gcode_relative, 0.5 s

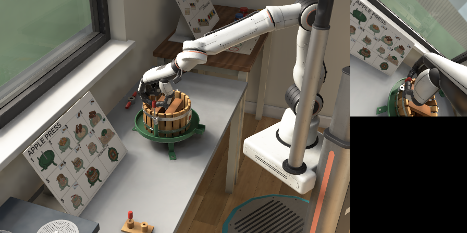R 385 478 239, 8 3 -100, 86 50 8, 2, tips 24 49 154, 26 81 156, 9 64 89, -14 61 79, -31 59 72. Base. Camera -811 1271 1148, 67 -50 -56, -60 -80 0

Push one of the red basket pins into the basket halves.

G91 G1 X15.5 Y-12.6 Z-11.6 A0.1 B-0.3 C2.3 S0.0
